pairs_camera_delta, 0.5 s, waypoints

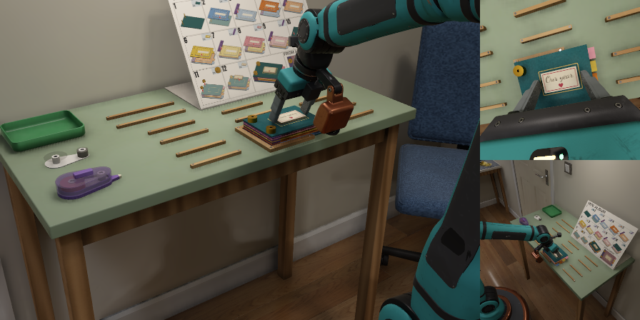R 112 -108 1273, -23 64 73, 84 -25 49, 78. Camera 1340, 0 -89 -46

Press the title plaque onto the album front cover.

position x=-1 y=-7 z=-3 rotation rx=+0.1 ry=+0.0 rz=+0.0 grip=-1
